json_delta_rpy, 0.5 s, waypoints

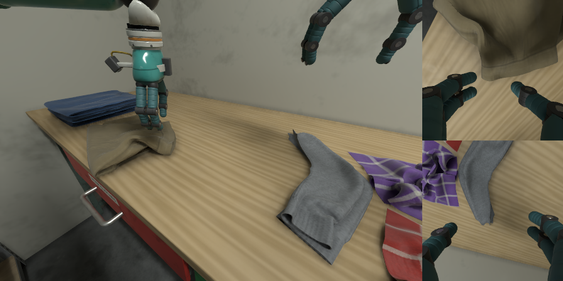R 559 33 1060, 16 7 -98, -43 91 0, 99, tips 0 -59 145, 12 58 147, -12 57 147. L 395 357 923, 5 10 -99, 84 53 9, 47, tips 0 34 145, 12 -30 146, -12 -30 146. Base. Head 35 30. Camera 182 52 1061, 71 50 -50, 57 -82 0

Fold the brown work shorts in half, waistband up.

{"right": {"position": {"x": 0.0, "y": 0.0, "z": -0.1}, "thumb": {"thumb_x": 0.0, "thumb_y": -0.4, "thumb_z": -0.1}, "index": {"index_x": 0.0, "index_y": 0.4, "index_z": -0.1}, "middle": {"middle_x": 0.0, "middle_y": 0.4, "middle_z": 0.0}}, "left": {"position": {"x": 0.1, "y": -2.2, "z": -73.6}, "rotation": {"roll": -2.4, "pitch": -1.7, "yaw": 5.3}, "grip": 0.36, "thumb": {"thumb_x": 0.0, "thumb_y": -2.0, "thumb_z": 0.0}, "index": {"index_x": 0.0, "index_y": -1.0, "index_z": 0.0}, "middle": {"middle_x": 0.0, "middle_y": -1.0, "middle_z": 0.0}}}
